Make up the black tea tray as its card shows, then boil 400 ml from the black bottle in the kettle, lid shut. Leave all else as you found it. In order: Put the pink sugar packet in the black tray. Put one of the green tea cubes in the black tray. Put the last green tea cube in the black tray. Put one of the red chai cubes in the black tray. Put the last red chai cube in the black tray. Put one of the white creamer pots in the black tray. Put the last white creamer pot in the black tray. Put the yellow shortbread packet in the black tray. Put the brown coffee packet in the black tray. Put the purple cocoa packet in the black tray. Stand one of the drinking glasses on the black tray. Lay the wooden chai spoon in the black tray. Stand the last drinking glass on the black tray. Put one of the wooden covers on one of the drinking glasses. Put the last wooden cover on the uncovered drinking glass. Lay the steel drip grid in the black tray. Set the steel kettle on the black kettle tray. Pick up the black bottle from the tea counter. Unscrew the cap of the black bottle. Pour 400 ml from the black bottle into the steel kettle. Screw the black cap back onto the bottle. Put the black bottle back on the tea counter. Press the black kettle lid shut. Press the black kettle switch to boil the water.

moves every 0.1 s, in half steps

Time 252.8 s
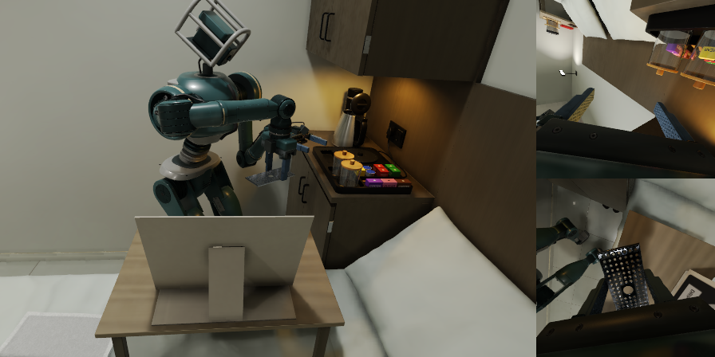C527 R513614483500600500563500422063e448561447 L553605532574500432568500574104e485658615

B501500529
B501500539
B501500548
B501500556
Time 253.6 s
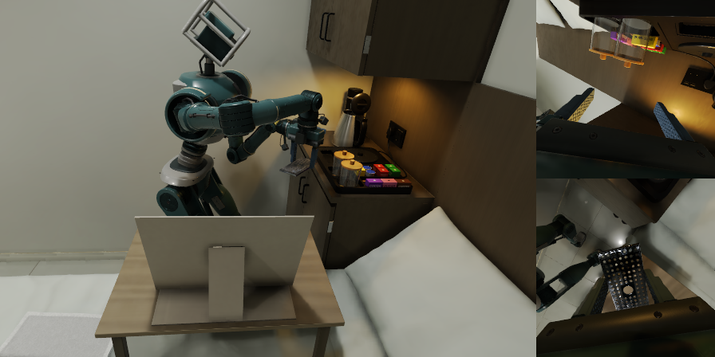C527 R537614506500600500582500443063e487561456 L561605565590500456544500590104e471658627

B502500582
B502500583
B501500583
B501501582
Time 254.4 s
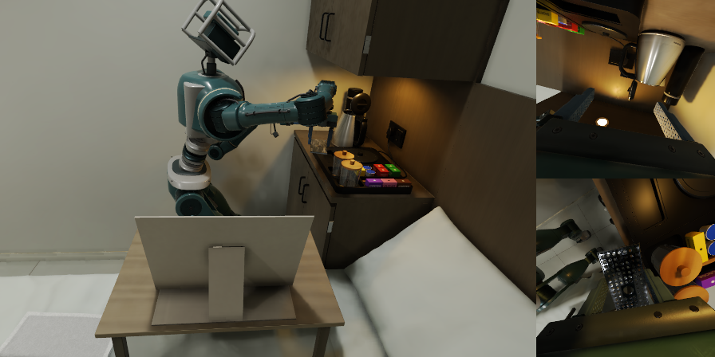C527 R559614561500600500599500489063e537561490 L553605624600500504496500600104e446658635

B501500561
B501500553
B501500544
B501500534
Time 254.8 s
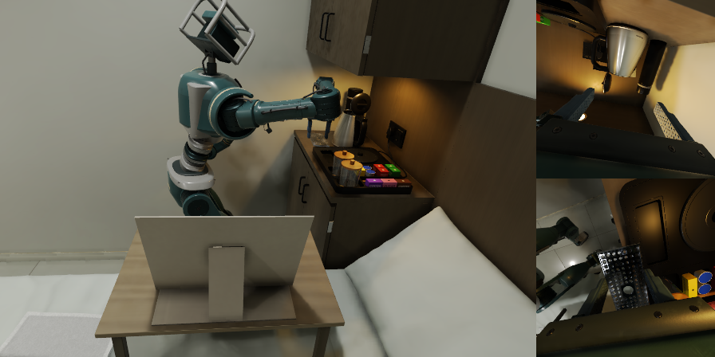C527 R560614578500600500600500503063e550561506 L545605640598500518482500598104e436658635

B500500525
B500500515
hold
hold
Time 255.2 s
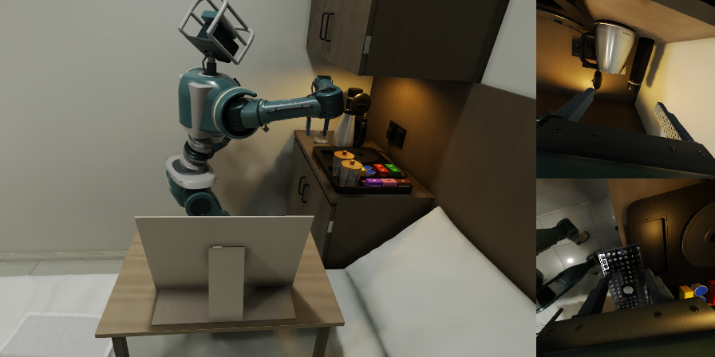C527 R560614586500600500600500510063e554561511 L540605646597500525475500597104e433658635

hold
hold
hold
R507508504
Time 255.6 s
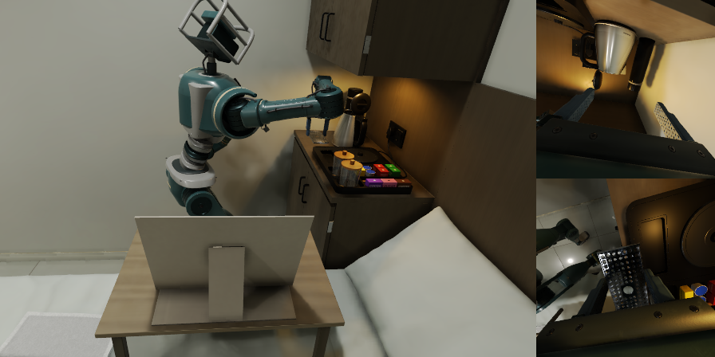C527 R560614586500600501600500510063e553561511 L541605646597500525475500597104e434658635

R515518510
R523532519
R528538522
R525534518
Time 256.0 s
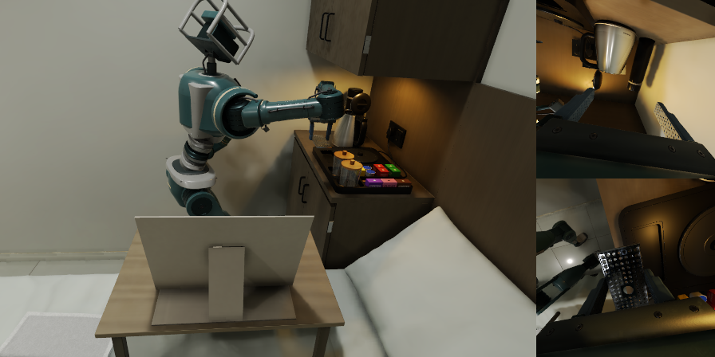C527 R564619589500600500600500510063e555563515 L541605646597500525475500597104e434658635

R520526513
R521526515
R525530518
R523530517
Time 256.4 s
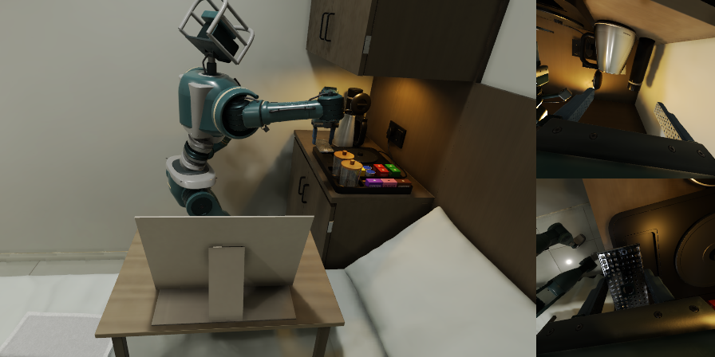C527 R570626593500600500600500510063e556566519 L541605646597501525475500597104e434658635

R518526512
R510526508
R505526505
R502516501
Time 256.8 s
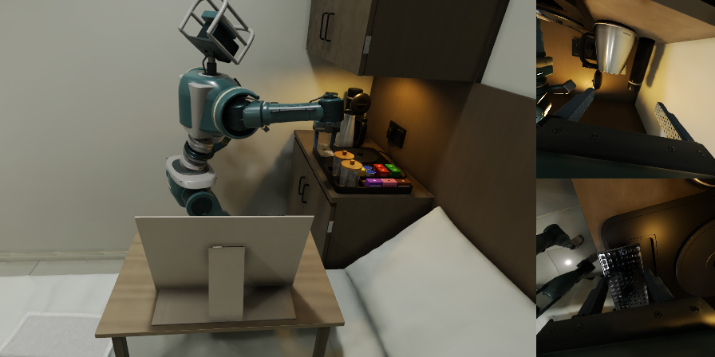C527 R572632594500600500600500510063e557569521 L541605646597500525475500597104e434658635

hold
R500500500
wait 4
R499500498
hold
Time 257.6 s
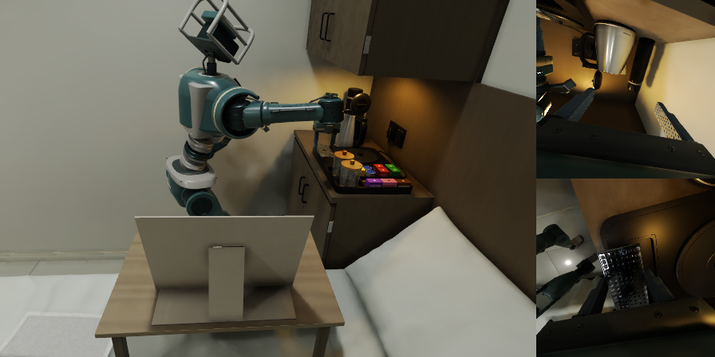C527 R572632594500600500600500510063e557569521 L541605646597500525475500597104e434658635

hold
hold
R504502501
R511506501
R521512501500498500500
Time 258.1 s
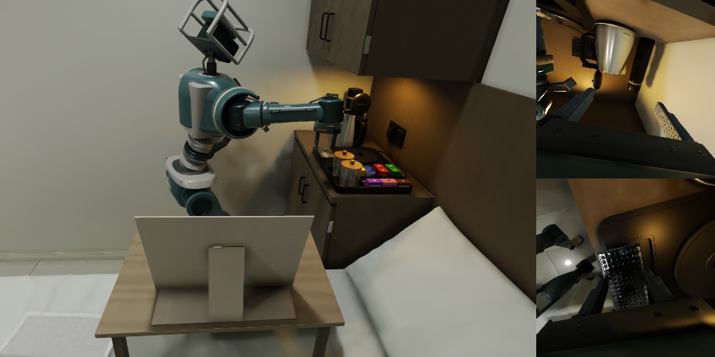C527 R573632594500600500600500510063e557570522 L540605646597500525475500597104e434658635

R530516503
R532520502500498500500
R525522502500498500500
R515520500
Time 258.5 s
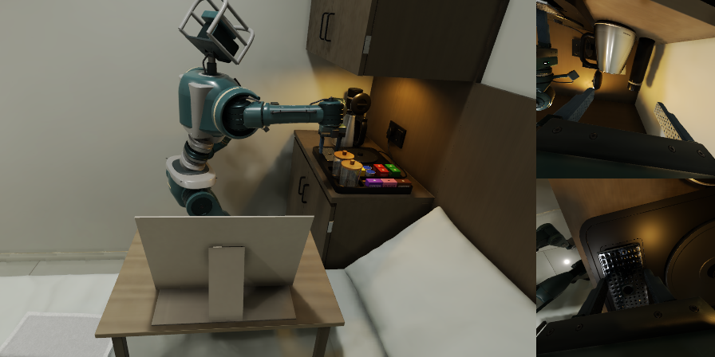C527 R579637595500600500599500511063e558572524 L541605646597501525475500597104e434658635

R507514502
R502508501
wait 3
R500502500
R500506500
hold
hold
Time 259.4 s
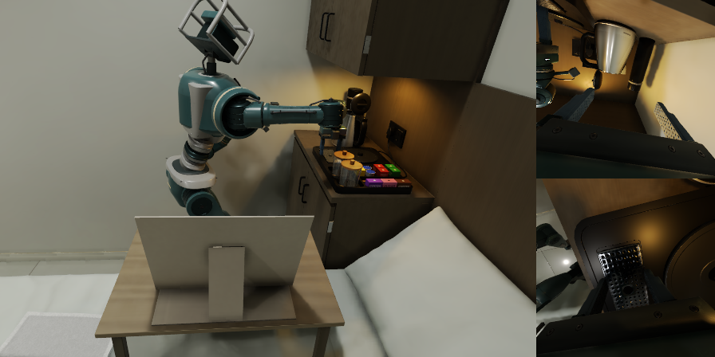C527 R579638595500600500599500511063e558573524 L540605646597500525475500597104e434658635

hold
R500500500
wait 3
R500500500500500500510
R500500500500500500509
hold
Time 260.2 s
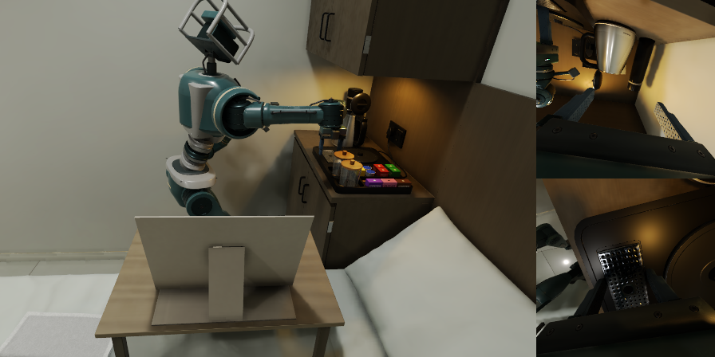C527 R579638595500600500599500511072e558573524 L540605646597500525475500597104e434658635

hold
R500496500
R500486500
R502474501501502498500
R505462505509508496500
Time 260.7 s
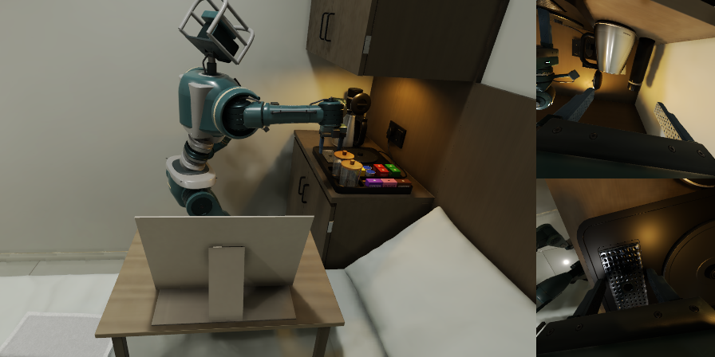C527 R580636595500600501599499511072e558572524 L541605646597500525475500597104e434658635

R513460511516518492500
R525466516525530485500
R533474522532540479488
R537474523539546475500
